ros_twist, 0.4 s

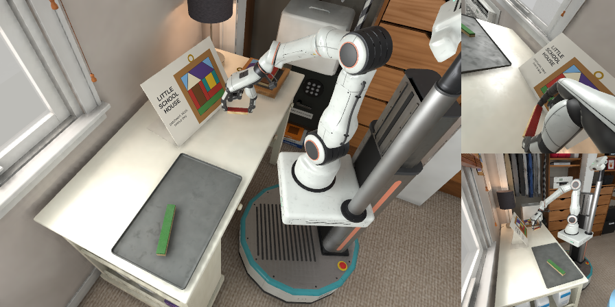R 361 -292 868, 1 2 -100, 100 -1 1, 57, tips 23 13 177, 21 118 178, 9 64 89, -14 60 79, -31 60 72. Base. Camera 388 651 1760, 0 -61 -79, -100 -3 3

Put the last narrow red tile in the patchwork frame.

twist: {linear: {x: -0.114, y: -0.202, z: -0.003}, angular: {x: -0.01, y: 0.00, z: -0.36}}
gripper: {position: 0.042}
thumb: {thumb_x: 0.000, thumb_y: 0.000, thumb_z: 0.000}
index: {index_x: 0.000, index_y: 0.000, index_z: 0.000}
middle: {middle_x: 0.000, middle_y: 0.000, middle_z: 0.000}
ring: {ring_x: 0.000, ring_y: 0.000, ring_z: 0.000}
little: {little_x: 0.000, little_y: 0.000, little_z: 0.000}
cmd_vel: {linear: {x: 0.000, y: 0.000}, angular: {z: 0.000}}
